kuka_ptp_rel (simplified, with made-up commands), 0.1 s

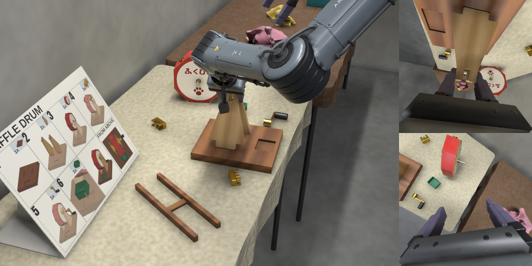R joints -52 20 48 142 -70 -39 -136, 224 -427 289, 46 -7 -88, 34 -91 24, 94. L joints 41 23 -75 86 -54 -8 26, 359 -65 169, -17 -63 -76, 97 -26 0, 43. Torso joints 603. Base. Camera 391 1131 814, 4 -84 -54, -100 -5 0

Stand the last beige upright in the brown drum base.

R: PTP_REL {A1 0.01, A2 -0.07, A3 -0.10, A4 0.03, A5 0.04, A6 -0.07, A7 -0.04}
L: PTP_REL {A1 -1.01, A2 1.82, A3 1.11, A4 -0.60, A5 0.84, A6 4.45, A7 -2.35}
L: GRIP(33.0)
